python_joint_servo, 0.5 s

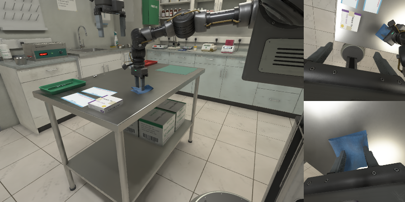R joints 87 -8 -129 29 -66 33 65, 660 -110 879, -4 2 -100, 94 -34 -4, 46. L joints 124 -2 -129 59 -74 49 146, 622 111 1181, 0 0 -100, 0 -100 0, 110. Torso joints 775. Camera 111 616 1191, 49 -77 -40, -84 -54 0
right.servo_j([1.511, -0.141, -2.251, 0.511, -1.159, 0.580, 1.134])
right.gripper.move(0.046)
left.servo_j([2.166, -0.033, -2.257, 1.034, -1.298, 0.860, 2.544])
left.gripper.move(0.110)
torso.move(0.775)

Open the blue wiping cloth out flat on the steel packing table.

right.servo_j([1.504, -0.126, -2.231, 0.528, -1.158, 0.543, 1.135])
right.gripper.move(0.020)
left.servo_j([2.163, -0.042, -2.269, 1.017, -1.298, 0.872, 2.535])
